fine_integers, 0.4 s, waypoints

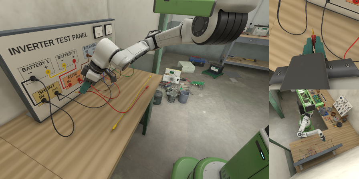R 786 137 178, 48 30 -82, 53 -85 0, 10. Base. Camera 388 475 518, 31 -76 -57, -91 -41 5
78646,13692,17767,-27400,-7890,-8514,1018,0,0,0

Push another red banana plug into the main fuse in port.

87933,8023,15312,-29423,-2516,-9209,8,-6,-1,-1
